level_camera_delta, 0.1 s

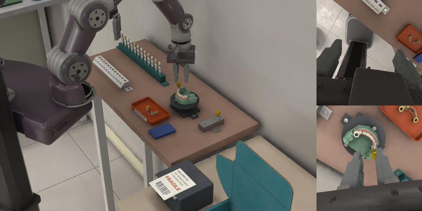R 47 932 1480, -1 100 0, -99 -1 12, 25. L -221 808 1603, 0 100 0, 86 0 -50, 94. Base. Camera 1061, -2 58 82, 100 4 0

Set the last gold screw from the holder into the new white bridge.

R535497474500478500500 L500500500 B500500500
